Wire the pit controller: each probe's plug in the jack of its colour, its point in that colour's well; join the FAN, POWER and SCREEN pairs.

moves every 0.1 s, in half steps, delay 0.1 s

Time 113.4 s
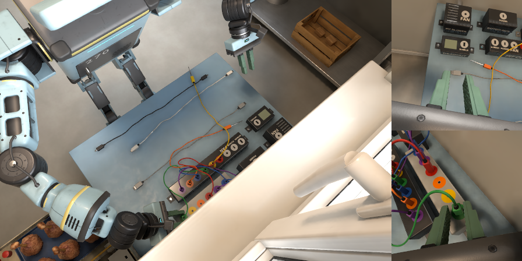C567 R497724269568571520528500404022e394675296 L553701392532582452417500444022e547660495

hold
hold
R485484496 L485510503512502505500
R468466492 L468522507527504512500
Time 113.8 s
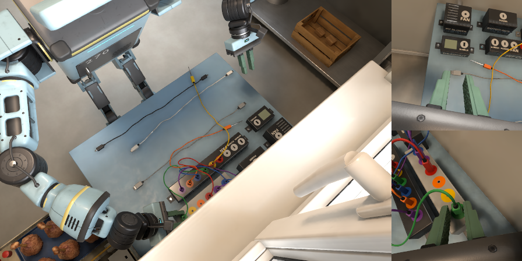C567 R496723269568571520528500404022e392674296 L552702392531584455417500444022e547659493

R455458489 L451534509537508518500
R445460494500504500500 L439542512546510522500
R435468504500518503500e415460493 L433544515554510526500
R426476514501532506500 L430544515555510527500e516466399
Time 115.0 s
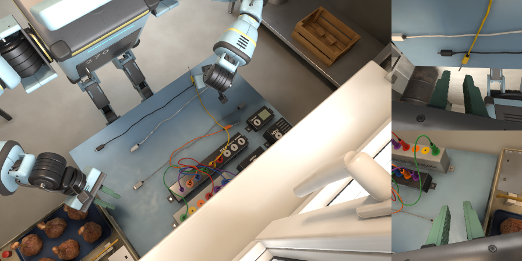C567 R441706280555579471452502412022e335657305 L511728401481576562405501469022e551659433

R411476523502544510500 L473554511515502507500e491538467
R435480516502532507500 L485550509e496528483
R456490510503522505500 L494540508
R478494505502512504500 L499520504
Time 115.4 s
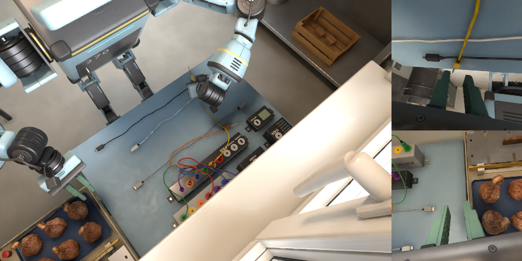C567 R426702284543581460431501428022e326659310 L507739403479571568405500470022e550665428

hold
L500500500
hold
L499502504
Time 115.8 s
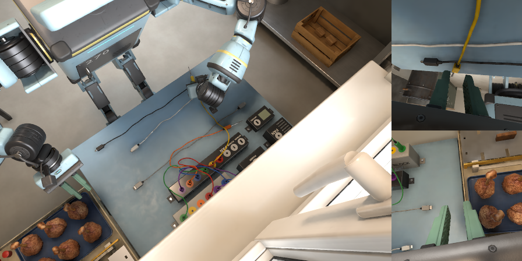C567 R426701285541582460430500429022e326659310 L507740403479571567405500470022e550666429

L496512515500502500500
L493520528
L491524534500502500500
L490526531500502500500
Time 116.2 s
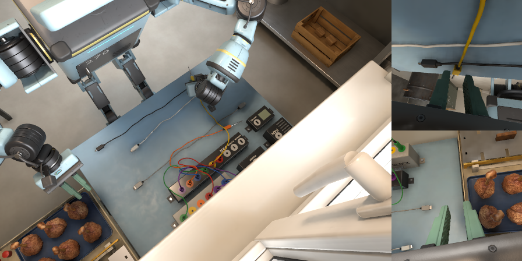C567 R426701285541582460430500429022e326659310 L505743409480571567404500471022e551668431

L494522523
L496516515
L496510507
hold
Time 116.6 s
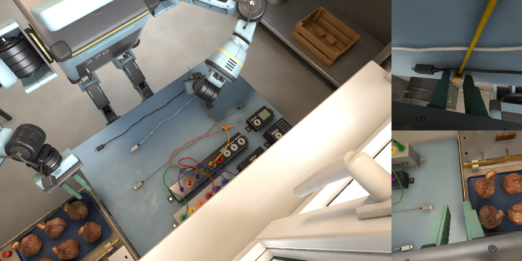C567 R426701285541582460430500429022e326659310 L504747412480571568404500472022e551670432

L500502500
hold
hold
L500500500500500500478
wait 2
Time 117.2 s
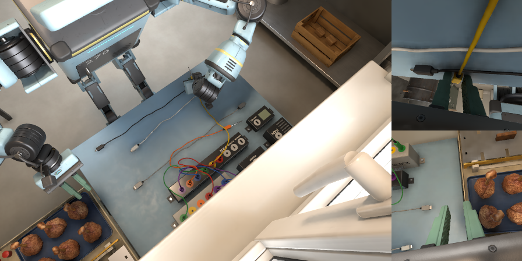C567 R426701285541582460430500429022e326659310 L504747412480571568404500472012e551670432

hold
L501494498499502502500
L505476494492504501500
L509452489483508502500
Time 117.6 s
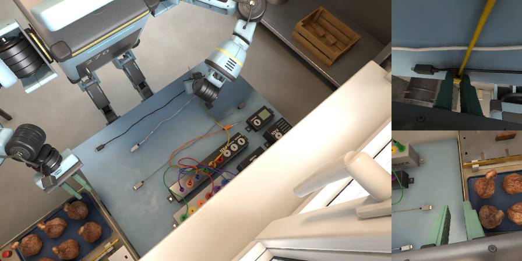C567 R426701285541582460430500429022e326659310 L505745412481573566404499473012e552669433

L512430482475512502500e506448531
L511414470469516503500e503438531
L508408449465520505500e501440524
L504414429463520504500e495450509
